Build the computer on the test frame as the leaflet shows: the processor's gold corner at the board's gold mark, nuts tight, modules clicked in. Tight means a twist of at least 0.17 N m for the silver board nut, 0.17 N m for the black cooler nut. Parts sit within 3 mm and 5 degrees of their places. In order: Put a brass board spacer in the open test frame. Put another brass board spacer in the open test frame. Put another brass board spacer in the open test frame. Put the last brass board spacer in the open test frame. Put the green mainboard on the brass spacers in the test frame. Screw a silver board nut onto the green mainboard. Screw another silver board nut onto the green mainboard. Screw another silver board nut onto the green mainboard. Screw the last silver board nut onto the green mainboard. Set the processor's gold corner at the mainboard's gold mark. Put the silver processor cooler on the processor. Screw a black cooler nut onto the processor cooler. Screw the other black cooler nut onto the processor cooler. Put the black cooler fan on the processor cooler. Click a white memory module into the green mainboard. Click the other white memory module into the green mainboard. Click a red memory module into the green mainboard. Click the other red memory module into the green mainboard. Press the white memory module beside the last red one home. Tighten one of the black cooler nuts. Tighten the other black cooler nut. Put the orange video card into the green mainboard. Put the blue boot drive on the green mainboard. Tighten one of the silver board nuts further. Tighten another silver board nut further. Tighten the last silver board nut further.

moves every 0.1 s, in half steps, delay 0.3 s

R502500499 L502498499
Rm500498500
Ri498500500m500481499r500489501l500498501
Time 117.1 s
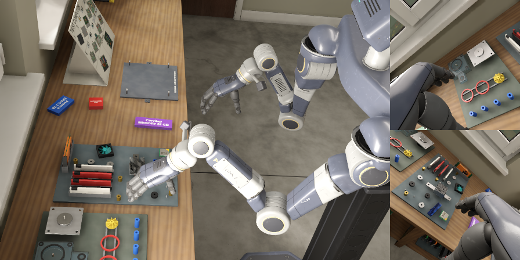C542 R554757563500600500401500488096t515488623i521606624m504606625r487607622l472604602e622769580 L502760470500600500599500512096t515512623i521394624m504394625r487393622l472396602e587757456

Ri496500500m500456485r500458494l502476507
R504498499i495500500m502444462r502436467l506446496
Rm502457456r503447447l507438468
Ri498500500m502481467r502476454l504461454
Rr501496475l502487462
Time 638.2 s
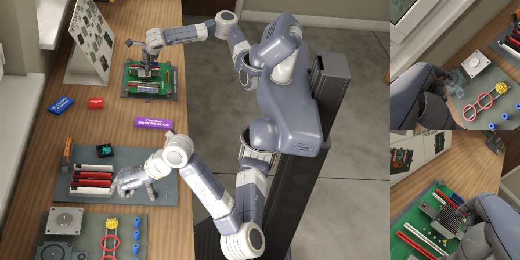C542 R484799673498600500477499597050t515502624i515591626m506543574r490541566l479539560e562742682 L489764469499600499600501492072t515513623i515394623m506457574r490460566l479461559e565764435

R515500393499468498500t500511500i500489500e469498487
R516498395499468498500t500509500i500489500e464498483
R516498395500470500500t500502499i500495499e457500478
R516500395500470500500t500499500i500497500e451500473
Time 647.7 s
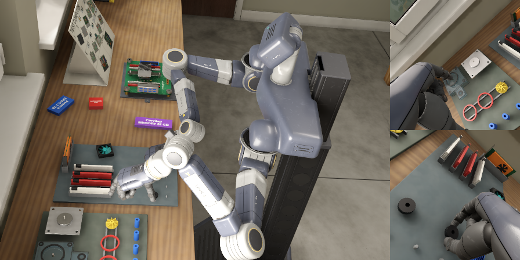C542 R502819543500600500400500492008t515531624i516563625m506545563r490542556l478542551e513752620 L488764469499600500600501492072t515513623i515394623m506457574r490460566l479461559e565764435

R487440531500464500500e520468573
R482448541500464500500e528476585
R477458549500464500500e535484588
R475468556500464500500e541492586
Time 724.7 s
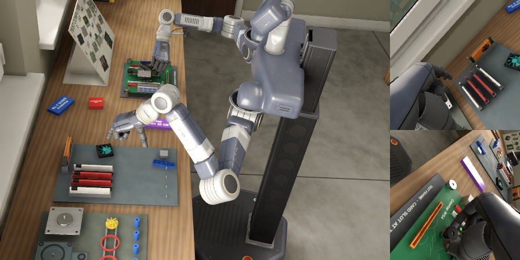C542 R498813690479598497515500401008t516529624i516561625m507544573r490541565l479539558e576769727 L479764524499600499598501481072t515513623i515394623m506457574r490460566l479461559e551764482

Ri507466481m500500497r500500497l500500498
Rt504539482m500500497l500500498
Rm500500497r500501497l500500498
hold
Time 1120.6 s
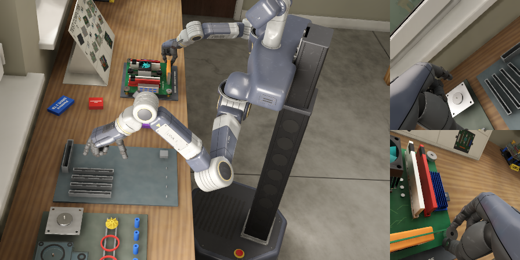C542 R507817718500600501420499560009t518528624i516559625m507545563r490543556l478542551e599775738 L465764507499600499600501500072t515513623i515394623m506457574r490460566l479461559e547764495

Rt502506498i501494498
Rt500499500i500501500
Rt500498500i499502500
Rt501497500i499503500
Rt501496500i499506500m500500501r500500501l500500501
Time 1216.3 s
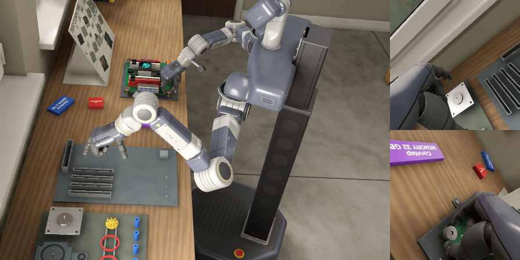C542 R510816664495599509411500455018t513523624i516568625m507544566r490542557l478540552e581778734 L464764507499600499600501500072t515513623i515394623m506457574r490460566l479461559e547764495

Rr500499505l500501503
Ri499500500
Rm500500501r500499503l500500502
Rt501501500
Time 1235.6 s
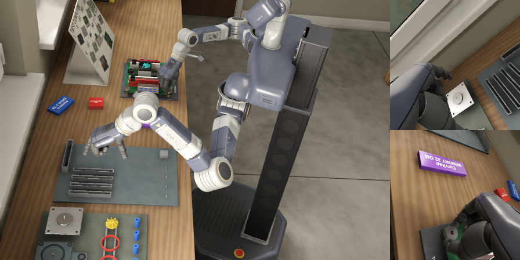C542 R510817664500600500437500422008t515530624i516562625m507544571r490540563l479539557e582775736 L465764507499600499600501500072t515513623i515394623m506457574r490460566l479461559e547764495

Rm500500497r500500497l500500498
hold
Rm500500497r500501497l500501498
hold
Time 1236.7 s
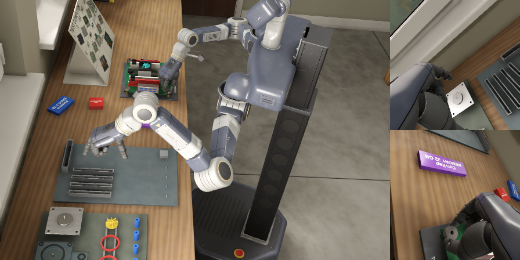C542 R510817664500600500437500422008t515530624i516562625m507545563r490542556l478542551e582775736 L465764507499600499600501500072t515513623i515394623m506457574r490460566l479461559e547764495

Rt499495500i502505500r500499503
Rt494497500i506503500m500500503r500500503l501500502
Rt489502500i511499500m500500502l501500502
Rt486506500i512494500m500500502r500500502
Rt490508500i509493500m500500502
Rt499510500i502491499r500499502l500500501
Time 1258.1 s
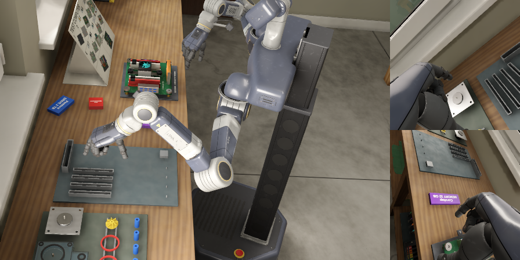C542 R532774657500600500438500421047t515504624i515589625m507544574r490541566l479539560e585751740 L465764507499600499600501500072t515513623i515394623m506457574r490460566l479461559e547764495

hold
hold
hold
R503500501
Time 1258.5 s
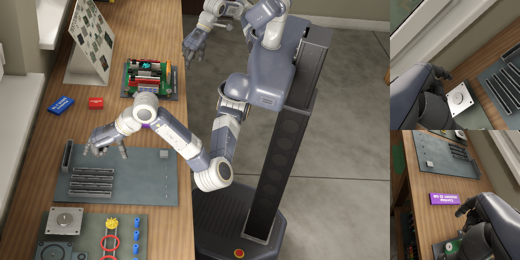C542 R532775657500600500438500421047t515504624i515589625m507544574r490541566l479539560e585752740 L465764506499600499600501500072t515513623i515394623m506457574r490460566l479461559e547764495

hold
hold
hold
hold
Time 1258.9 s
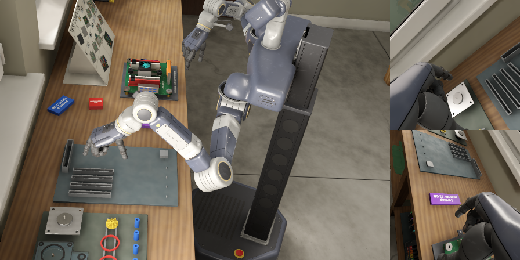C542 R532775657500600500438500421047t515504624i515589625m507544574r490541566l479539560e585752740 L464764506499600499600501500072t515513623i515394623m506457574r490460566l479461559e547764495

hold
hold
hold
hold
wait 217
done
